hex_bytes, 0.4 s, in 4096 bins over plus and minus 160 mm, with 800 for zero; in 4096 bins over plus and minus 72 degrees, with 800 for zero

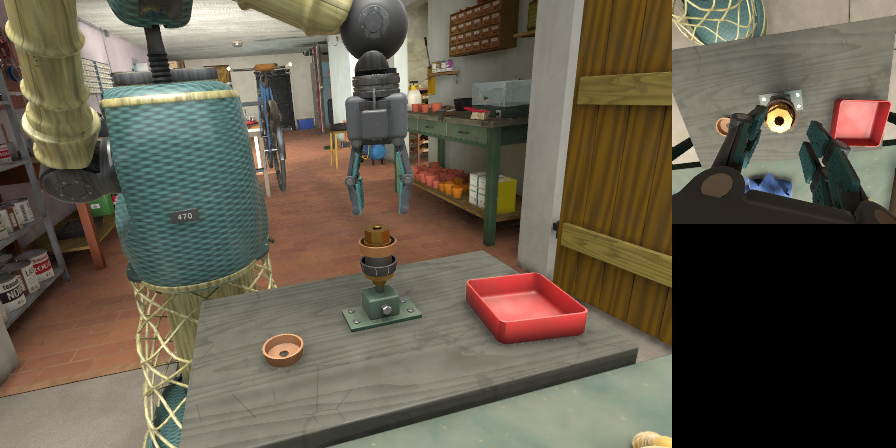R 54 161 566, 0 100 0, 98 0 -18, 54. Camera 362, -3 33 95, 100 8 0

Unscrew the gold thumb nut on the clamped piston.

7FD7A791E802800931839
